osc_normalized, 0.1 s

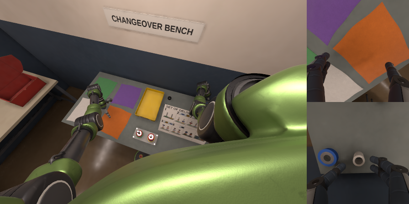R 384 -665 57, 0 0 -100, 59 80 0, 56, tips 0 -37 145, 12 36 147, -12 36 146. L 599 220 123, 0 0 -100, -100 0 0, 126, tips 0 75 145, 12 -74 147, -12 -74 147. Base. Head -22 62. Camera 95 -26 981, 43 -17 -88, -37 -93 0

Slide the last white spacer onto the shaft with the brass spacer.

[-0.004, 0.005, -0.031, 0.000, 0.000, 0.000, 0.10, 0.000, 0.000, 0.000, 0.000, 0.000, 0.000, 0.000, 0.000, 0.000, 0.000, 0.000, 0.000, 0.000, 0.000, 0.000, -1.00, 0.000, 0.000, 0.000, 0.000, 0.000, 0.000, 0.000, 0.000, 0.000, 0.000, 0.000, 0.000, 0.000, 0.000]
